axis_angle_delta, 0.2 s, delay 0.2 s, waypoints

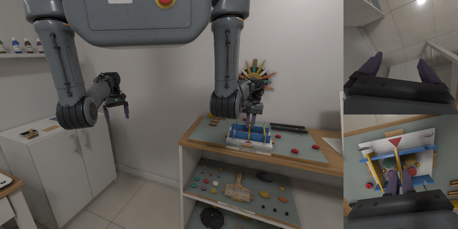R 263 -495 95, 0 0 -100, 50 87 0, 14. L 359 201 148, 0 0 -100, -50 87 0, 94. Base. Camera -509 -29 456, 94 -7 -33, -9 -100 -4

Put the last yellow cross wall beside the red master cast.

right position: 6.8 1.4 3.0; rotation: 0.01 -0.01 1.00 19.6; gripper: 2.4
left position: 0.0 -0.1 0.0; rotation: -0.05 0.15 -0.99 0.2
base: 0.0 0.0 0.0
